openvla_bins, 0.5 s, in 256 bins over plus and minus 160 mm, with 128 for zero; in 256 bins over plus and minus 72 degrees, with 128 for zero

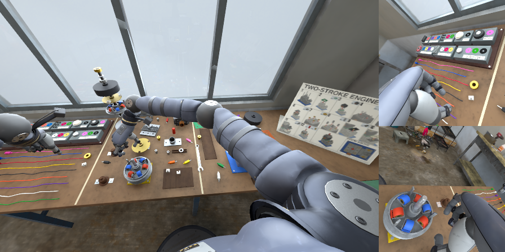R -274 114 582, 1 73 69, -63 54 -56, 26, tips 16 19 107, 16 75 108, 6 43 74, -10 41 66, -22 39 60. L -527 94 499, 0 71 70, 83 39 -39, 10, tips 15 -29 124, 16 -64 125, 6 -43 74, -10 -40 66, -21 -39 59. Base. Head -24 45. Camera 1392, 0 -71 -71

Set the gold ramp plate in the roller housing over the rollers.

127 107 184 109 180 169 57 128 131 128 128 126 128 128 128 127 128 128 127 128 129 127 128 128 128 128 128 128 25 128 128 128 128 128 128 128 128 128 128 128 128 128 128 128 128 128 128 128 128
